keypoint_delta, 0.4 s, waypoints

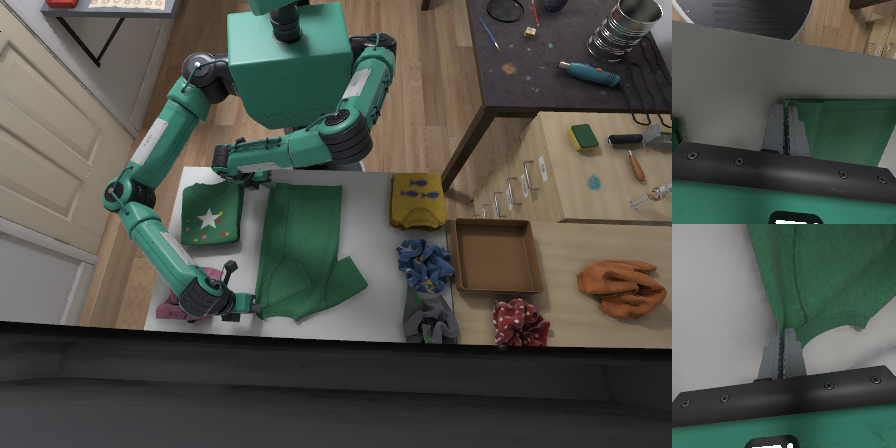R -242 950 120, 38 92 -1, 92 -39 -3, 3. L -226 947 520, 40 91 13, 92 -39 -10, 3. Base. Camera 970, -1 93 37, 100 1 0

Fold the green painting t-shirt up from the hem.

R502500500504499499495502499 L502500499496502502504499501 B500500500
